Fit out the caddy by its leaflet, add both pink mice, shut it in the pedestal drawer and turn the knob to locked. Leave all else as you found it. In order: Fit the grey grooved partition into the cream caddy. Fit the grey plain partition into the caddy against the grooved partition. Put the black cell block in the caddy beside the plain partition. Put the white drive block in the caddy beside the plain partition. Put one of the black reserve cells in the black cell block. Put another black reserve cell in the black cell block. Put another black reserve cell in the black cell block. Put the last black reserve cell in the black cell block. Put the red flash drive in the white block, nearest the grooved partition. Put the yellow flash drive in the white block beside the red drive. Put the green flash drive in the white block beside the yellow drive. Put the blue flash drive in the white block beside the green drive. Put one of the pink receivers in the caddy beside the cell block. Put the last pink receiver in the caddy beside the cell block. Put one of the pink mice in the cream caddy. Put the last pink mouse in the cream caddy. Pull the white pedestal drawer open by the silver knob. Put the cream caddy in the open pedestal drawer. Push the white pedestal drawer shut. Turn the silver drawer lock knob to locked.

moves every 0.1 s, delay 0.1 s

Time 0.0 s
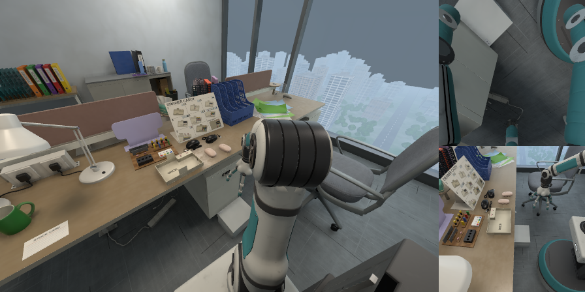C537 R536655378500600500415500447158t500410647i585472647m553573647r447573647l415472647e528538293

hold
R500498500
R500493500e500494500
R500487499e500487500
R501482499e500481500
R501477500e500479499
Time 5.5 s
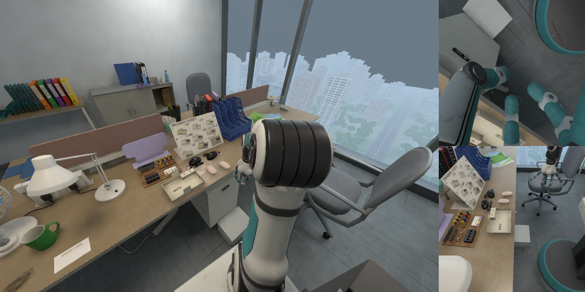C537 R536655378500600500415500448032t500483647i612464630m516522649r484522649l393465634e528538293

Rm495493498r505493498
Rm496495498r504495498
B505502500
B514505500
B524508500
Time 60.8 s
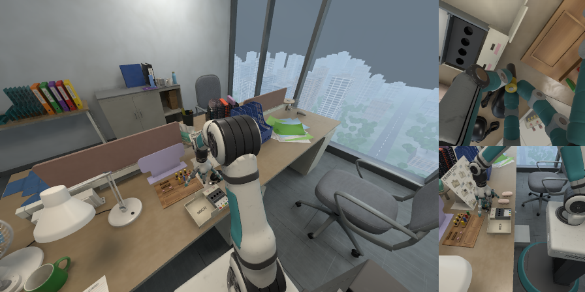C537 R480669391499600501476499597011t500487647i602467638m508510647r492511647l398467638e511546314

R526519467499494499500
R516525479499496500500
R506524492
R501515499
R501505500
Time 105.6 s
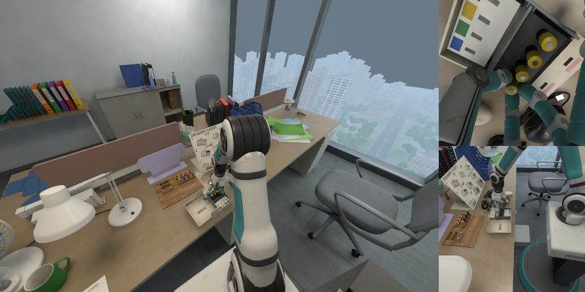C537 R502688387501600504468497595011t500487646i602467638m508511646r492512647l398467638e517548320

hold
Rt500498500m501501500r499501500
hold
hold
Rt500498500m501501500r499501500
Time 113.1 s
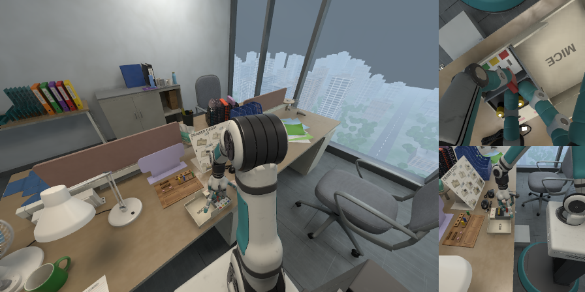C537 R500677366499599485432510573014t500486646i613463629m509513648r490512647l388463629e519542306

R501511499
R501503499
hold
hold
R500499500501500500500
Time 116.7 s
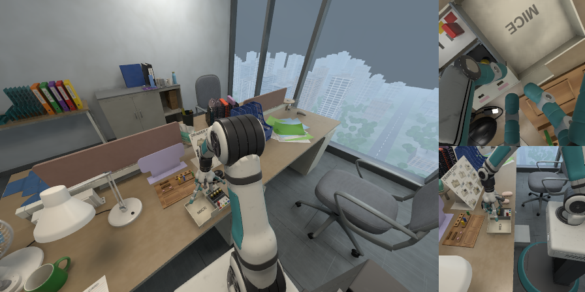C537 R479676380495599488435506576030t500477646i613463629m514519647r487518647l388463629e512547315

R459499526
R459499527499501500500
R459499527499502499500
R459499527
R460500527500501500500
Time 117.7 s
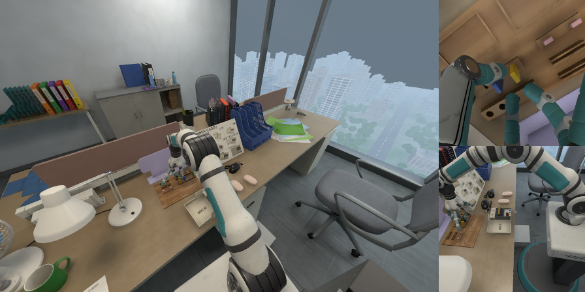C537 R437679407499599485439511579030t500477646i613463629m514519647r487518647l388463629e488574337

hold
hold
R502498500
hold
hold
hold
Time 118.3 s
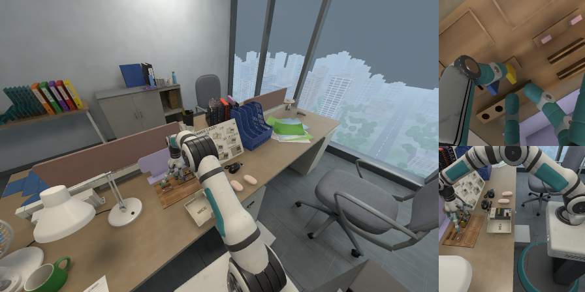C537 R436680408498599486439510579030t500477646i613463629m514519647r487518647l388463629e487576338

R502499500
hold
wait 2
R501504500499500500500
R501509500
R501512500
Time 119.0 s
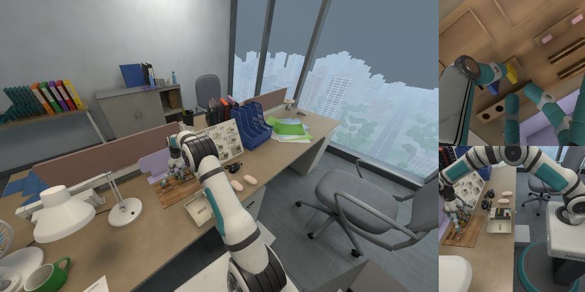C537 R436681408498599485439511579030t500477646i613463629m514519647r487518647l388463629e487577339

R501512500
hold
R501501500
hold
hold
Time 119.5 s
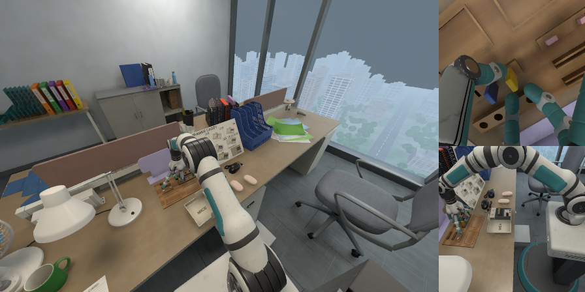C537 R436686408498599485439511579030t500477646i613463629m514519647r487518647l388463629e486579340

hold
Rt500508500m497495500r503495500
hold
Rt500507500m497495500r503495500
Rm496495499r503496499
hold
Rm497496499r503497499
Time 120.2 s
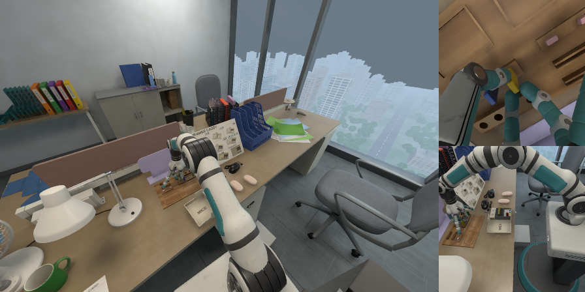C537 R436686408498599485439511579017t500485647i613463629m511514647r490514647l388463629e486579340

Rt500503500m496495499r504496499
Rt500504499m495495498r505495498
Rt500505498m494494497r506495498
Rt500506497m493494496r506495497
Rt500508496m492494495r507495496
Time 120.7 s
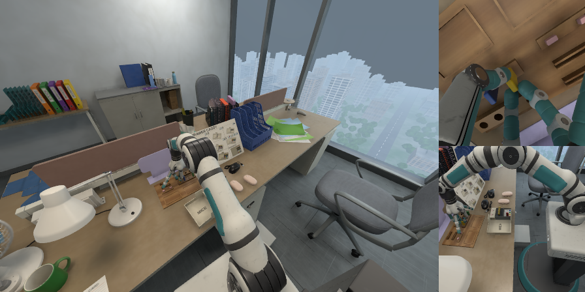C537 R436686408498599485439511579014t500485648i613463629m509512648r491511648l388463629e486579340

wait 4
R501500499
hold
hold
R501487499
R502474499
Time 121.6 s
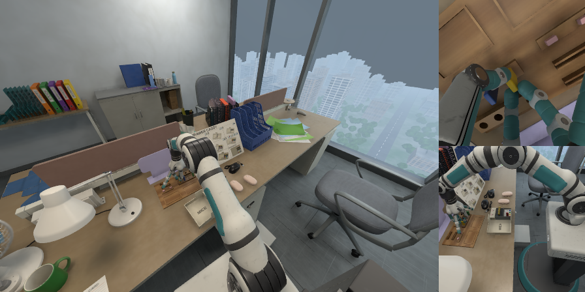C537 R436686408498599485439511579014t500485648i613463629m509511648r491511648l388463629e486579340

R505462497
R512458493
R526468485499499500500
R540484478499498500500
R547494474500498500500
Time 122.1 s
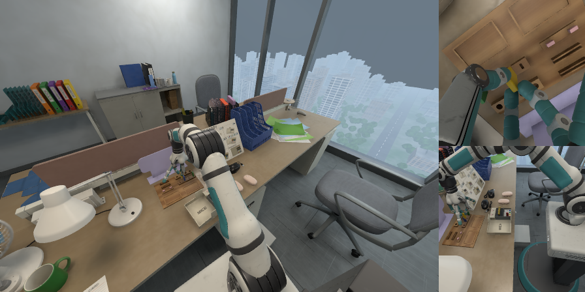C537 R444669403498599485439511578014t500485648i613463629m509512648r491511648l388463629e492567334

R548497473500498500500
R548499473500498500500
R548499473500498499500
R548499473500498499500
R548499473500498500500
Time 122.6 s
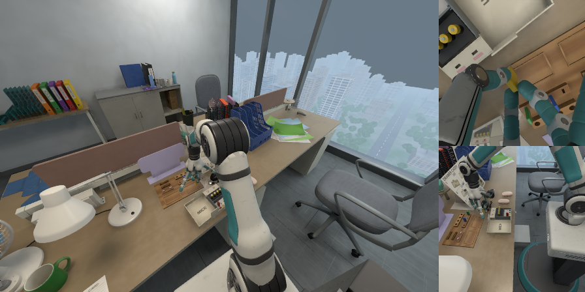C537 R470668389498599485436510576014t500485648i613463629m509512648r491511648l388463629e505552321

R548499472500498500500
R548499472500498499500
R547501473500498499500
R545504474500498499500
R535516480
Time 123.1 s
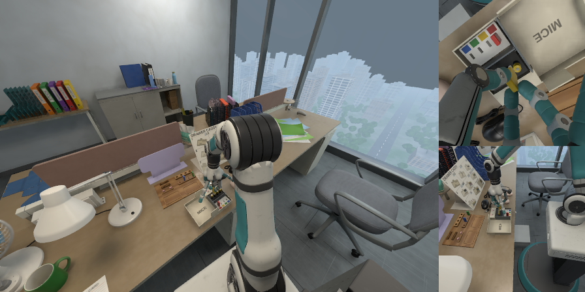C537 R496668374499599486433509574014t500485648i613463629m509512648r491511648l388463629e517543308

R523529487500499499500
R512531493
R504523498
R501512500
R500503499500500500500
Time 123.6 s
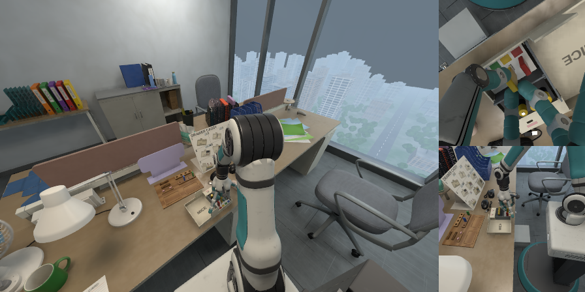C537 R505681369500599486432510573014t500485648i613463629m509512648r491511648l388463629e519544311

R500499499
hold
hold
R500500500502499500500
R500502499504499500500
R500502499
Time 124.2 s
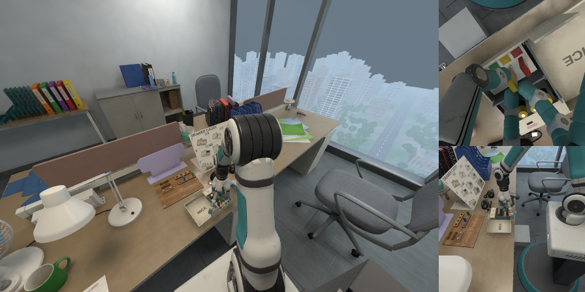C537 R505682370500599488431509572014t500485648i613463629m509512648r491511648l388463629e519544311

R501502499
R501503500
R501504500
R500504500
R500504499
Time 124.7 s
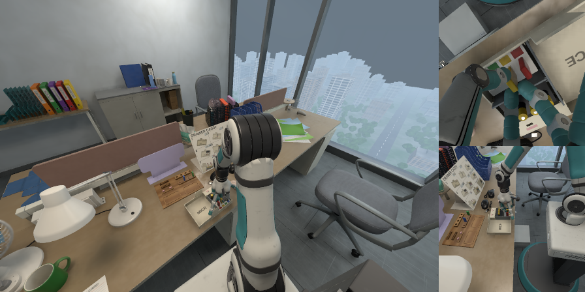C537 R505684370500599489431508572014t500485648i613463629m509512648r491511648l388463629e519544312

R501504499
R501504499
hold
hold
hold
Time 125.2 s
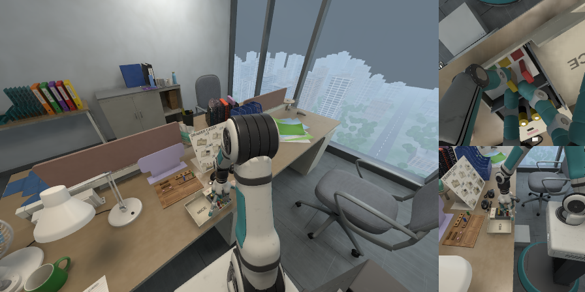C537 R504686369500599489431508572014t500485648i613463629m509512648r491511648l388463629e518545313

Rt500492499m503505500r497505500
hold
Rt500492499m503505500r497505500
R501500500t500494500m504505500r496505500
Rt500499501m502503500r498503500
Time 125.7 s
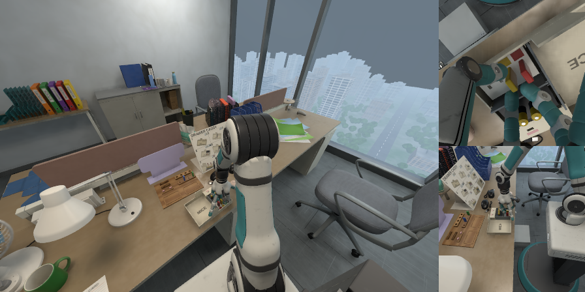C537 R504686369500599489431508572026t500477646i613463629m512516647r488516647l388463629e518545313

hold
Rt500502500
Rm500500499r500500499
hold
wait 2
R500488500r500501500
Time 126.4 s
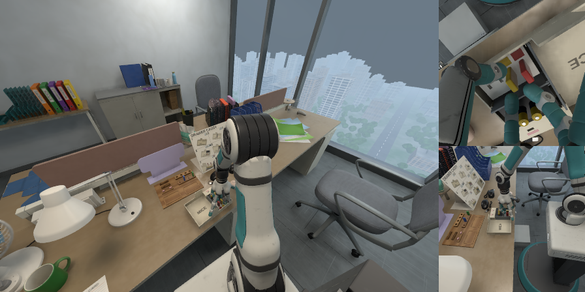C537 R505686370500599489431508572029t500477647i613463629m513518646r487518646l388463629e518545314

R497477503
R487475514
R475481527499501500500
R468490535499502500500
R466497538499502500500
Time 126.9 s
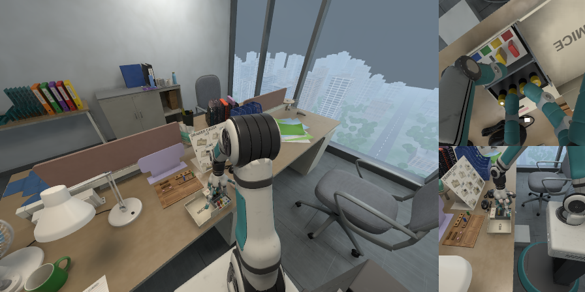C537 R498677376500599489432508573030t500477647i613463629m513518646r487519646l388463629e517544312

R465499538499502501500
R465499538499503501500
R466499538
R465500538500502501500
R465500538500503501500
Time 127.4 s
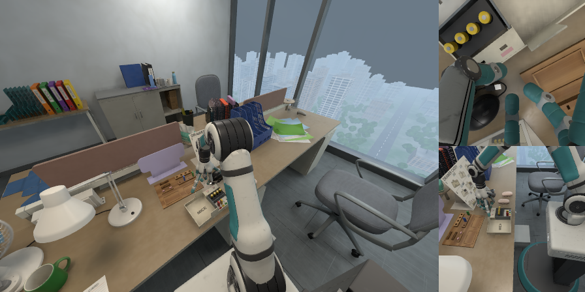C537 R479676397500599487435510575030t500477647i613463629m513518646r487519646l388463629e508555327

R465499538
R466499538500502501500
R468501535500502501500
R477508525500502500500
R487514514
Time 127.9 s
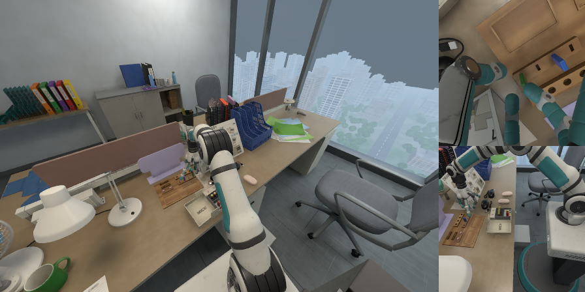C537 R460677418498599485438511578030t500477647i613463629m513518646r487519646l388463629e498573341

R495510506
hold
hold
hold
R501505499
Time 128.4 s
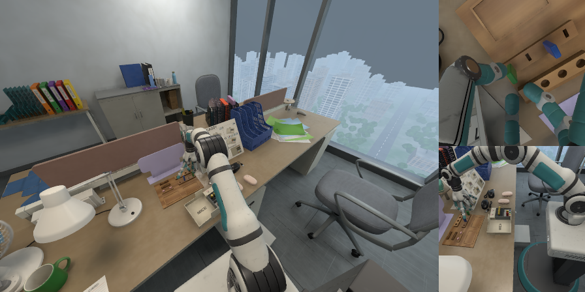C537 R456681422498599485439511579030t500477647i613463629m513518646r487519646l388463629e495579345

R501510499
R501512500500499501500
R500511500
R501506499
hold
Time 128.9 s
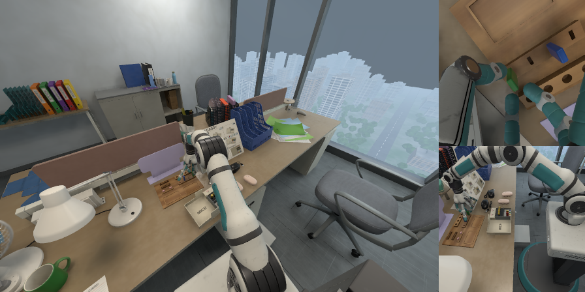C537 R456686422498599485439510578030t500477647i613463629m513518646r487519646l388463629e495581346

hold
hold
R500499500t500509500m496496500r503495500
hold
Rt500507500m497495500r503495500
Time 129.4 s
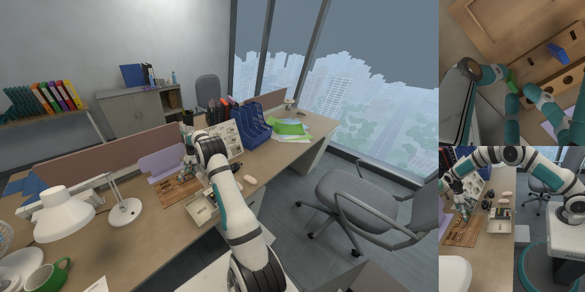C537 R456686422498599485439510578024t500481647i613463629m512517647r488517647l388463629e495581346

Rm497495500r503496500
Rm498497500
Rt500501499m496495500r504496500
Rt500503498m496495499r504496499
Rm495495498r505495499
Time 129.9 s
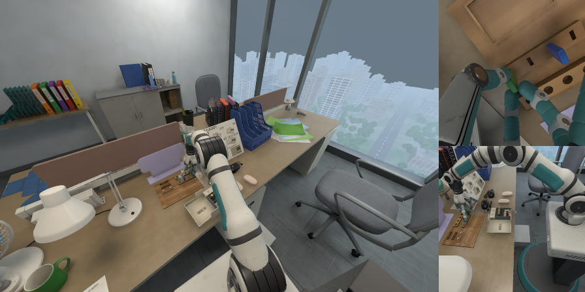C537 R456686422498599485439510578016t500484647i613463629m510512648r490513648l388463629e495581346

Rt500505497m494495496r505495497
Rt500507496m494496496r506494496
Rt500508496m494498497r505497497
hold
R501497499
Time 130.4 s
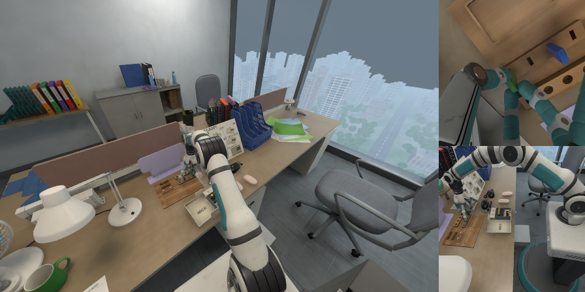C537 R456686422498599485439510578014t500485647i613463629m509512648r491512648l388463629e495581346

R501488499
R501477499
R503465497
R508460493
R519468483500499500500
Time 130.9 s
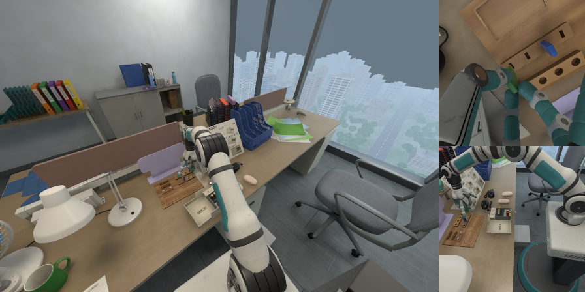C537 R456675421498599486439510578015t500486646i613463629m509513648r490513648l388463629e496577344

R530482472500498500500
R536492467500498500500
R538497465499498500500
R538499465499498499500
R538499465
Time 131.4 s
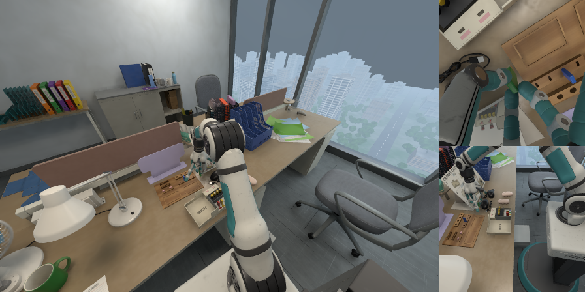C537 R474668405498599486436510576015t500486646i613463629m509513648r490513648l388463629e505559331

R538499464500498500500
R538499464
R538499465499498500500
R537499466499498499500
R537501465499498499500
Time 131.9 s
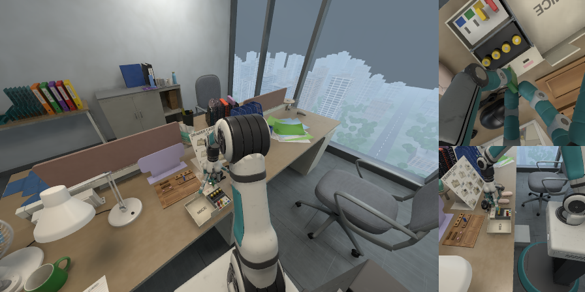C537 R494668386498599486433509574015t500486646i613463629m509513648r490513648l388463629e515547317

R536505466
R527517475500499500500
R517528485
R508529493
R503522498
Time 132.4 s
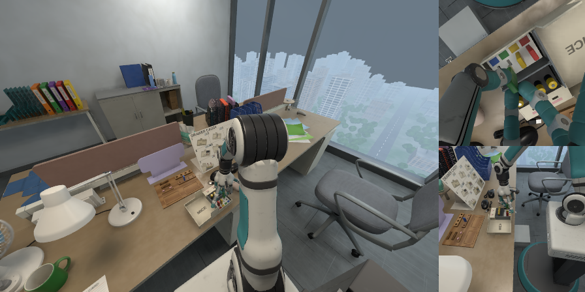C537 R508678373499599485432510573015t500486646i613463629m509513648r490513648l388463629e521544312

R501511499
hold
R500499499
hold
hold
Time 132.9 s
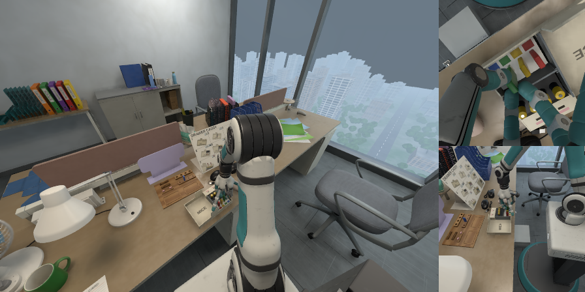C537 R509682373499599485432510573015t500486646i613463629m509513648r490513648l388463629e520545314

hold
R501499500502500500500
R501499499503500501500
R501499498503499501500
R501500499503500501500
R501499499504500501500
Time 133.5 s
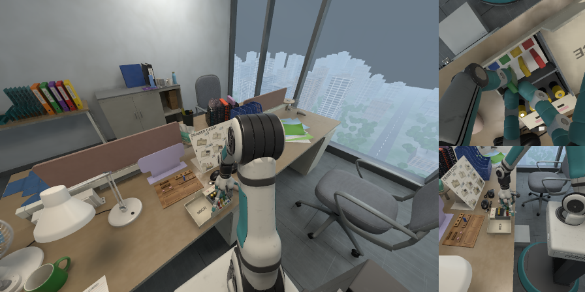C537 R509682373498599489431507572015t500486646i613463629m509513648r490513648l388463629e521544312

R501499499504500501500
R501499498503500500500
R501500499503500500500
hold
hold
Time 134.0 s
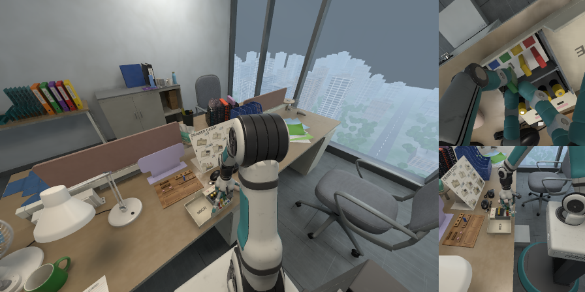C537 R509682373497600495431502573015t500486646i613463629m509513648r490513648l388463629e521543309

hold
hold
R500502499
R500503499501499500500
R501503499
R501502499
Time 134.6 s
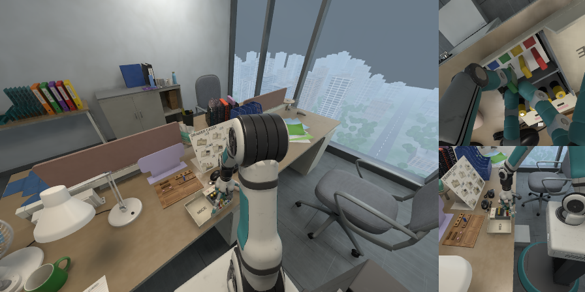C537 R509683372497600496431501572015t500486646i613463629m509513648r490513648l388463629e521543309

R501503500
R500503500
R500504500
R501504499
R501505499
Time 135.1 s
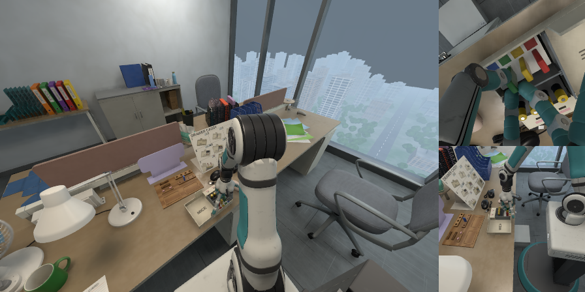C537 R509685373497600496431501572015t500486646i613463629m509513648r490513648l388463629e521544311

R501504499
hold
hold
Rt500492499m503504500r497505500
hold
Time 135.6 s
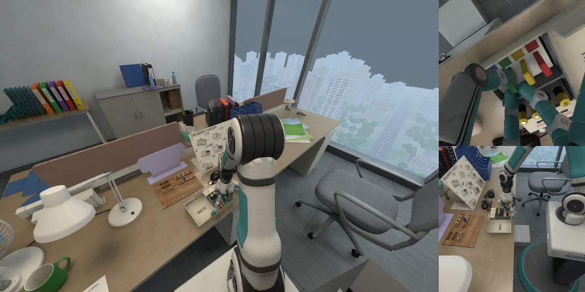C537 R509686372497600496431501572015t500486646i613463629m509513648r490513648l388463629e521544312

Rt500492499m503505500r497505500
Rt500494500m503504500r497503500
Rt500498501m502502499r499501499
hold
Rt500501501
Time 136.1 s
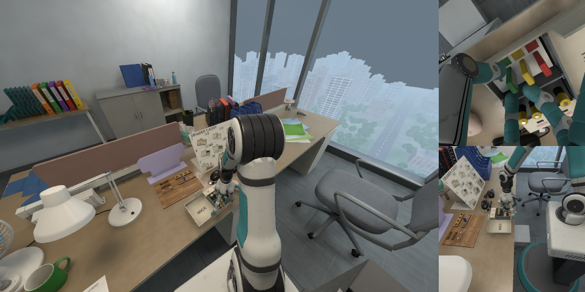C537 R509686372497600496431501572029t500476646i613463629m513518647r487517647l388463629e521544312

hold
hold
R500489500r499501500
R497478502
R485475508499501500500
